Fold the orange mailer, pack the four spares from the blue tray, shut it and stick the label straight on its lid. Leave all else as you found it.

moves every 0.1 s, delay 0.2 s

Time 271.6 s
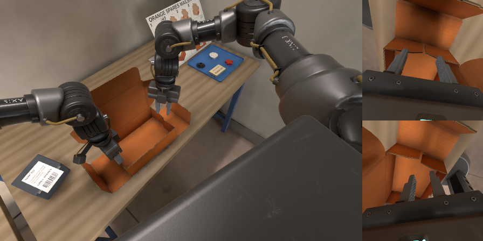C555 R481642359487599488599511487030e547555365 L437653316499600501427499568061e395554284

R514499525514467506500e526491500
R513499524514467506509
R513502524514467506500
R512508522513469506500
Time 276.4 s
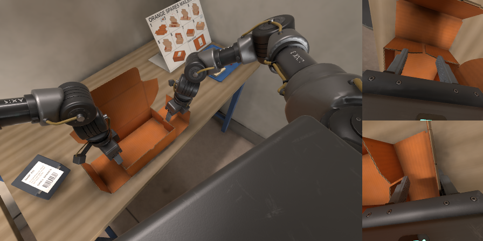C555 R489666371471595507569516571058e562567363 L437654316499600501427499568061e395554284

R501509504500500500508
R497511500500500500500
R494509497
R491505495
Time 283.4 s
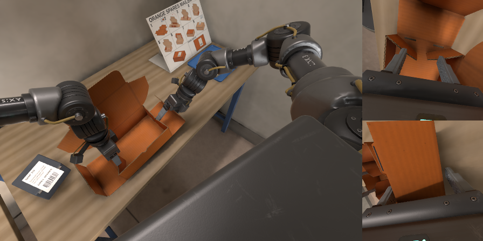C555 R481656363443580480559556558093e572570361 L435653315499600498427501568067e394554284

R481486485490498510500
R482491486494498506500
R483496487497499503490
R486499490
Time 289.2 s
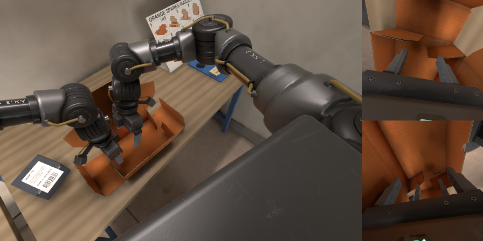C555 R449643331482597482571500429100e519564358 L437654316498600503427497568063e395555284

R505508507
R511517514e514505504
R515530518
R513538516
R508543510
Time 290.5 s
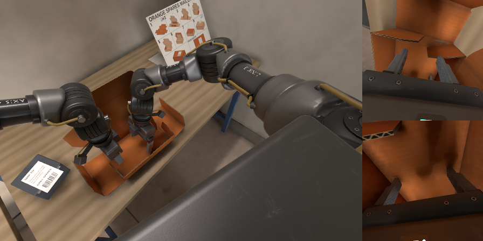C555 R455670338482597482571500429100e524579356 L437654316498600502427497568063e395554284

R499516501 L495499499485499486511
R499517501 L494500498490500490500
L492505497495501495508
L492506494498503498500e495498497
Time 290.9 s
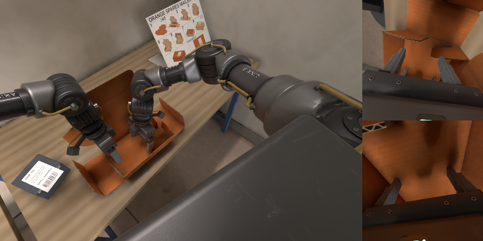C555 R455670339482597482571500429100e522580357 L436651316515598485428521567073e393555284

L490508493500504500507
L491508494501504501500
L491509494502503501504
L492510495503501502500
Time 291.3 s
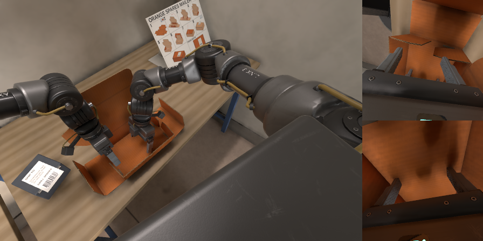C555 R455671339482597482571500429100e522580357 L435650314517597483432525569084e390554283

L492511496503500504500
L494511499503500505500
L495511502504500505500
L496511503503499504500
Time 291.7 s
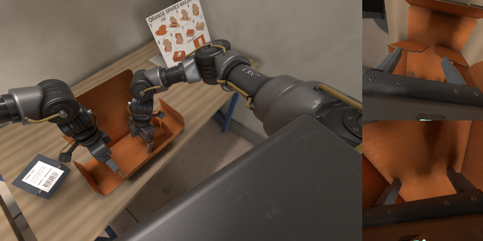C555 R455671339482597482571500429100e522580357 L434651311512599488434517573087e388554281

L496512503502499502490
L495513504501500502500
L494515505501500502479
L495515505502500503500
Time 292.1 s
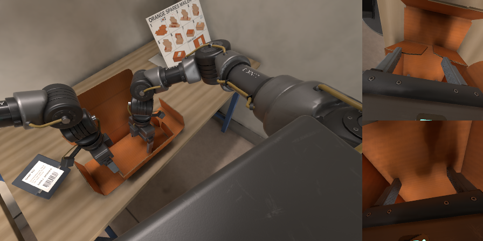C555 R455671339482597482571500429100e522580357 L434652311506600494433508573087e388554281

L497513503503500503490
L497513503502500502500
L497514503501500501492
L496514504
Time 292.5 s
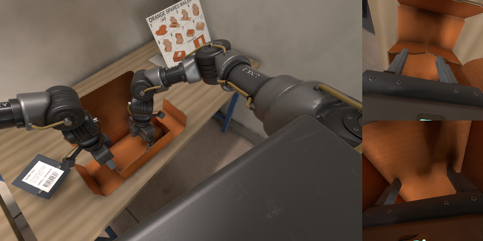C555 R455671339482597482571500429100e523580357 L432654312501600499432502574059e389554282

hold
L494513506501500502500
L494513506501500502505
L494513506502499502500
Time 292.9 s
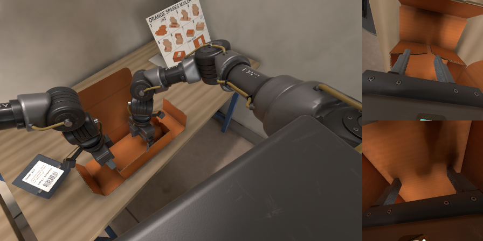C555 R455671339482597482571500429100e522580357 L433654312502600498433502574052e389554282

hold
hold
hold
hold
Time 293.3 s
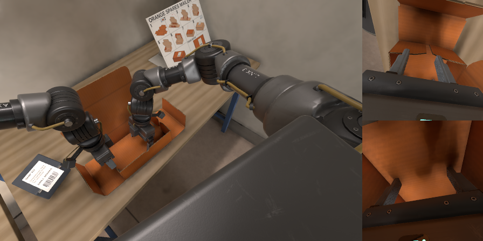C555 R455671339482597482571500429100e522580357 L432654312501600499433501574056e389554282

hold
L497514503499499499500
L499514501497499498500
L500515500496499497500
R499515501 L500515500496500496500
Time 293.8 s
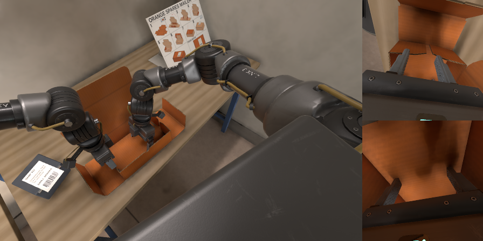C555 R455671339482597482571500429100e522580357 L432654312501600499432502574055e389554282

R499505501 L500514500497500497500
R499492501
R499470501
R499450502500499501500e505467511
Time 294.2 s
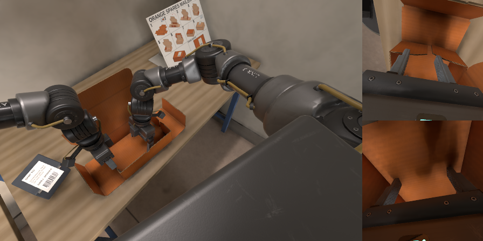C555 R456670338482597482571500429100e523580356 L434654311505600494432508573054e389555281

R502444504501496501500e505461511
R506451508503491501494e506464509
R513466516507481502500e511470508
R520483522510472502490e516478507
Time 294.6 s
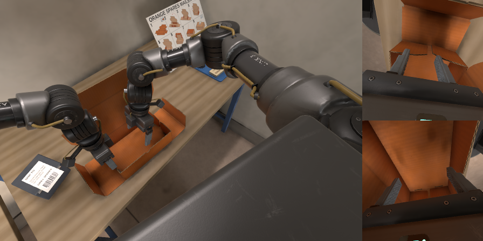C555 R456651338481597483573502432100e526569360 L434654311505600494432508573055e389555281

R523493525512467503500e520483506
R523494526513466504496e522484506
R523495526513467504500e524484506
R523495526513467503496
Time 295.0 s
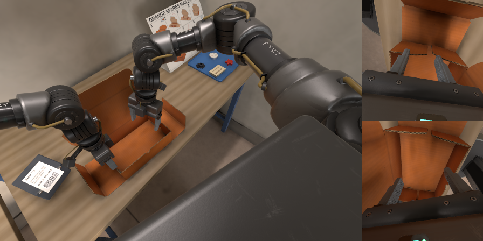C555 R465644346483598491593513467086e532560363 L434655310505600494432508573055e389555281

R522494526513466503500
R521494525513466503496
R522495524512467503500
R521495525512467504496
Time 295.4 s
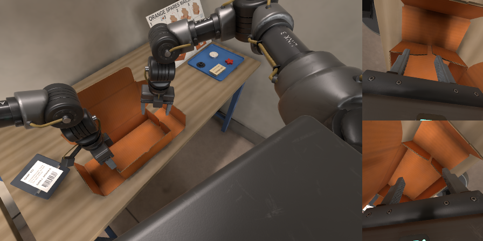C555 R474639356480598501597520517078e543551365 L434653310505600494432508573055e389554281

R521503524511468504500
R519514522510471505500
R511529515505481505500e524518497
R504541508500492505500e513526497
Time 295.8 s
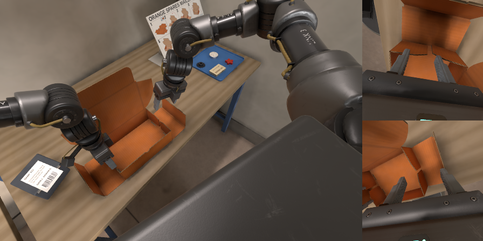C555 R483638365473596506577518561074e557550365 L434653311505600494432508573055e389554281

R499546503496499504500e505529497
R499546502496500504497e502528497
R499536502497500503500e501523497
R500527502498500502497e501518497
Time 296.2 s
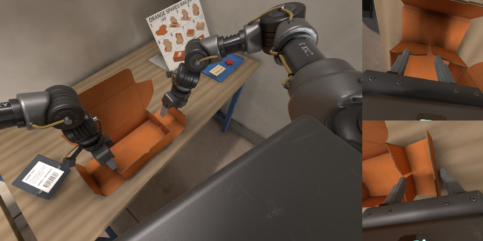C555 R486655368466594502569523569074e564560364 L434654311505600494432508573055e389555281

R498514502498501502500e501510498
hold
R499502501
hold
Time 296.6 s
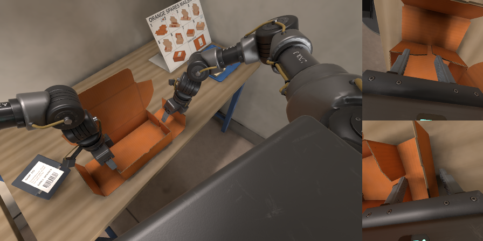C555 R486664368463593500568528568071e564567363 L434654311505600494432508573055e389555281

hold
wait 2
R501504503495500504491
R503506505490500509485
R504508506488500512500
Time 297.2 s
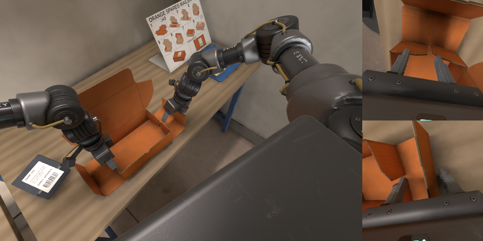C555 R486664368463593500568528568071e564568363 L434654311505600494432508573055e389555281

R502508505488500512500
R498506502492500508500
R495504499496500504500
R493503496
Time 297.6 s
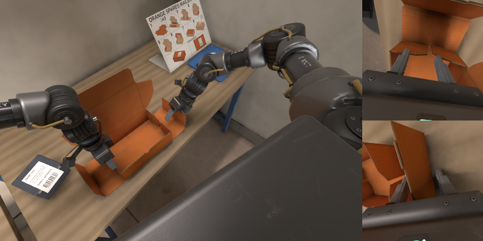C555 R487666369450585486563547563056e570572361 L433654311505600494432508573055e389555281

R492502495500500500503
R493497495502500498500
R493491496504500496509
R492486495505500494500
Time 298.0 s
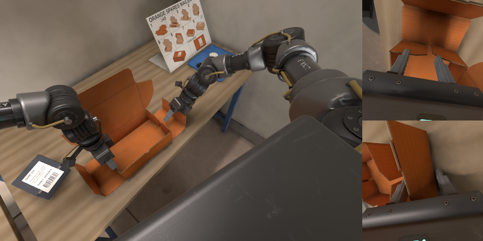C555 R486667368447583484561551561056e571574360 L434654311505600494432508573055e389555281

R490483493506500494508
R487483490506500494500
R486483488505500494508
R483484486504500495500
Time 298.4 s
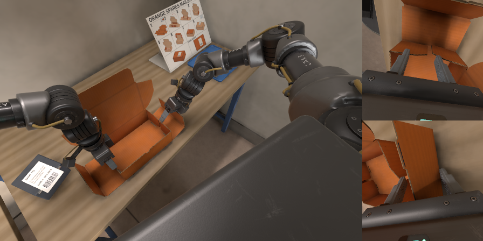C555 R483661365453588490564542564073e568569362 L434654311505600494432508573054e389555281

R482486486503499496505
R481488484e480489504
R481490484499500500500
R483494486497500503500
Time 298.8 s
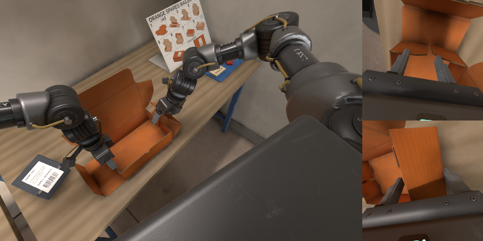C555 R477654359459591496567533567087e562565364 L434654311505600494432508573054e389555281

R487496490494500506500
R491496494490500509500
R494496497487500512500
R496496499485500514500
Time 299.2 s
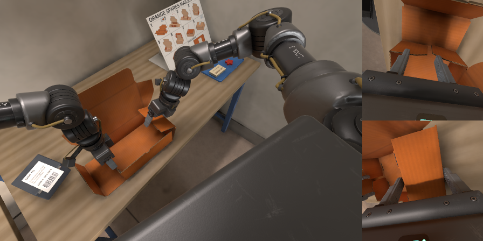C555 R471650353456590494565537566087e558564364 L434654311505600494432508573055e390555281

R498496501485500514500
R500496503486500514500
R501497504488500512500
R500499503493500508500 L498514500
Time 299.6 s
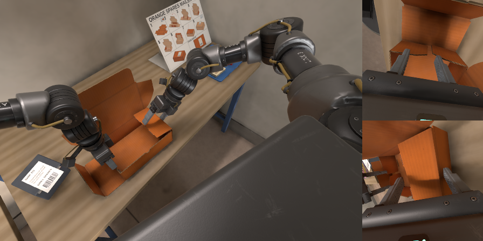C555 R470648352441578478557560557087e567569362 L434654311505600494432508573055e389555281

R499500502
hold
R498501501499500500500
hold
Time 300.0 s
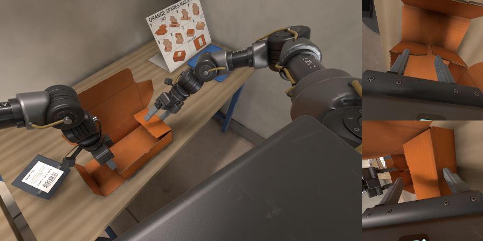C555 R471647353432567470549572550087e572572360 L434654311505600494432508573055e389555281

hold
L499501502
hold
hold
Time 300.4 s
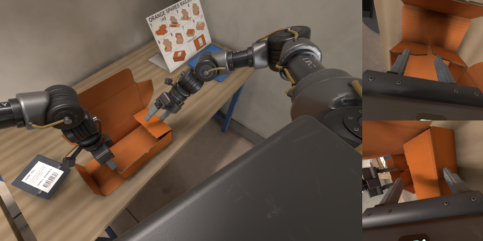C555 R471647353432567469549572549087e573572360 L434654311505600494432508573055e389555281

hold
hold
R499501500 L500500500
hold
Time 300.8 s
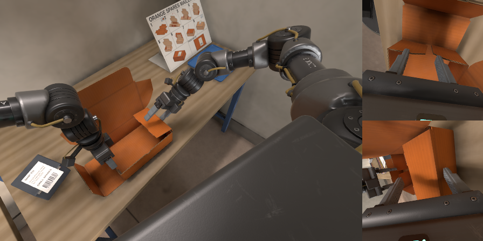C555 R471646352432567469549572549087e573572360 L434653311505600494432508573057e390554280

hold
hold
L500500500
hold
hold
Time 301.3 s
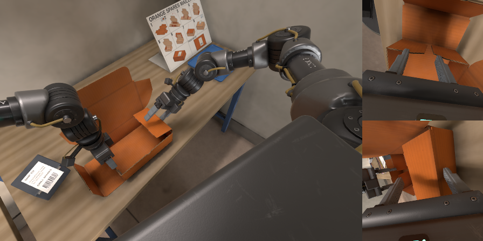C555 R471647352433567469549572549087e573572359 L434653310505600494432508573057e390554280

hold
R500502501500500500479 L499510498500500500503
R501503502500500500467 L499517497500500500505
R503505503 L499518496
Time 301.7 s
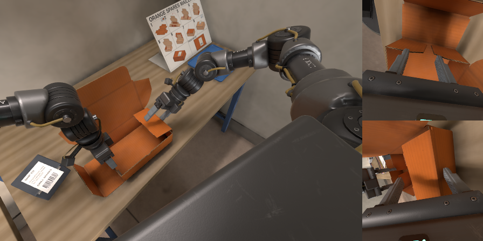C555 R471647352433567469549572549087e573572359 L434652310505600494432508573057e390553280

R503507504 L500518496499500499500
R501509504502500498500
R500509503504500495500
R498509501507500492500 L500518496
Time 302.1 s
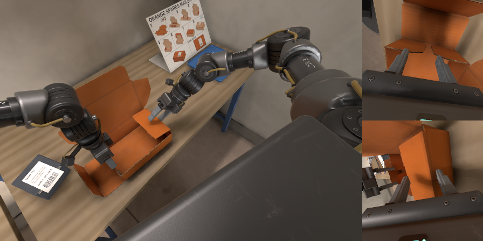C555 R472648354432567470549572549054e573573360 L433653311505600495432507573059e389554281

R497510499511500489500
R495509498515500484500
R495508498518500481497
R496507499520500479500
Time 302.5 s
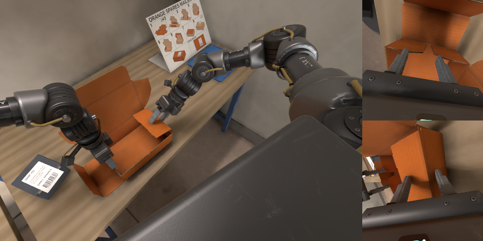C555 R472652354440576477556561556054e569571361 L433653311505600494432508573059e389554281

R497508501522500479500
R497511506524501481500e439487501
R495513512525501485489
R492513515520501493500
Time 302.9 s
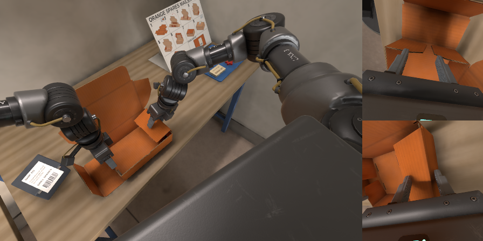C555 R471655353463593500568527568051e552565364 L433653311506600494432508573059e389554281

R489514515513501501485
R494515514507501504500
R497517511504500505490
R500519513502500502490
